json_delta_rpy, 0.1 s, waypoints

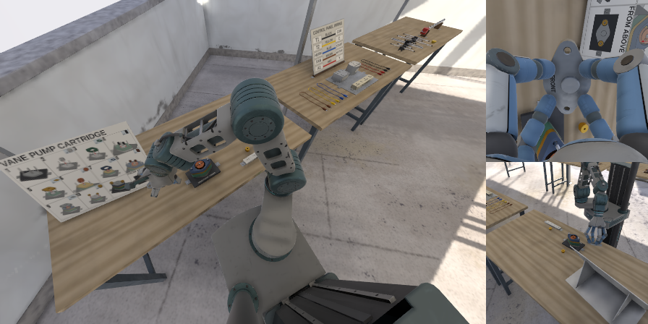R 427 312 132, 37 32 -87, 84 -51 17, 47, tips 0 -32 155, 32 0 155, 0 33 155, -34 0 155. Base. Camera 5 133 717, 51 -23 -83, -41 -91 0

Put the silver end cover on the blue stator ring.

{"arm": {"position": {"x": 9.2, "y": -36.2, "z": 3.1}, "rotation": {"roll": -6.0, "pitch": 5.1, "yaw": -1.4}, "grip": 0.20, "thumb": {"thumb_x": 0.0, "thumb_y": 18.6, "thumb_z": -8.0}, "index": {"index_x": -32.7, "index_y": 0.0, "index_z": -17.5}, "middle": {"middle_x": 0.0, "middle_y": -31.9, "middle_z": -16.0}, "ring": {"ring_x": 31.0, "ring_y": 0.0, "ring_z": -16.0}}, "base": {"forward": -0.2, "left": 0.0, "turn_left": 0.0}}
